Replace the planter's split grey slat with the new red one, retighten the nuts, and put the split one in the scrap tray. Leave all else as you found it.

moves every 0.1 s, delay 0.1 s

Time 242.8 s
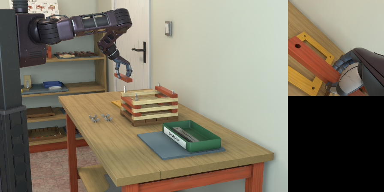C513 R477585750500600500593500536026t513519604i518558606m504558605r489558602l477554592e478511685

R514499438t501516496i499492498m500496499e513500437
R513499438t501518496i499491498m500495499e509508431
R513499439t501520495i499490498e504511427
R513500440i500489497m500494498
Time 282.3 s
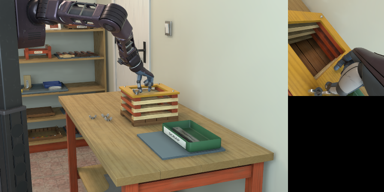C513 R504590687500600500583500556018t513520604i513564606m505537562r492534555l482533550e474506619

R491501494t497494500
R490500497t499493500
R491500499t500493500
R493500500t501493500
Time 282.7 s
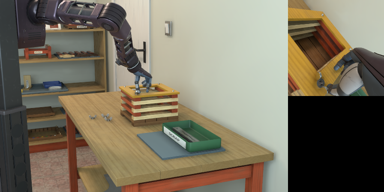C513 R501590684499600500583500556020t509517604i513564606m505537562r492534555l482533550e473506617

Rt502494501
Rt503495501
Rt504496501
Rt505497500
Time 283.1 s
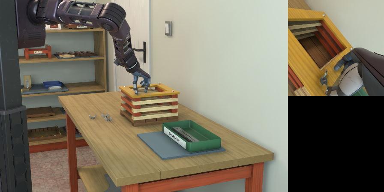C513 R500590684499600500583501556025t509512604i513564606m505537562r492534555l482533550e473506617

Rt505498500
Rt504499500
Rt504500500
Rt503501500
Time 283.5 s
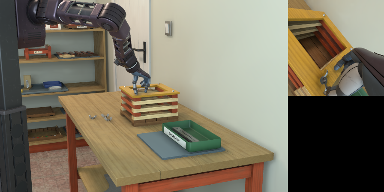C513 R500590684499600500583501556027t512511604i513564606m505537562r492534555l482533550e473506617

hold
R497499500t503502501
R496499500
R494499501
